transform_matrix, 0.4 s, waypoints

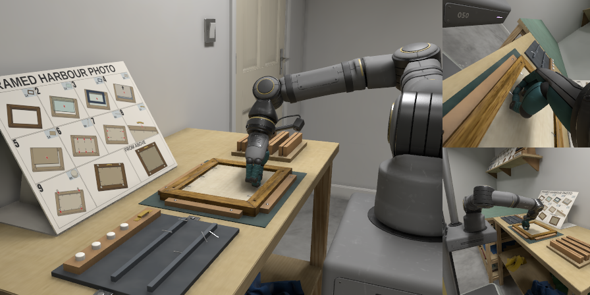R 376 -118 13, 0 0 -100, 0 100 0, 0, tips 11 34 90, 16 43 91, 5 36 59. Base. Camera 88 725 352, 39 -88 -27, -91 -40 0
matrix: -1.000 0.001 0.000 0.376 0.001 1.000 -0.004 -0.118 0.000 -0.004 -1.000 0.013; gripper: 0.000; thumb: 0.011 0.034 0.090; index: 0.016 0.043 0.091; middle: 0.005 0.036 0.059
base: 0.000 0.000 0.000

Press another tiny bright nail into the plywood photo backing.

matrix: -1.000 -0.001 -0.003 0.377 -0.001 1.000 -0.003 -0.118 0.003 -0.003 -1.000 0.013; thumb: 0.015 0.041 0.086; index: 0.017 0.035 0.087; middle: 0.005 0.036 0.055
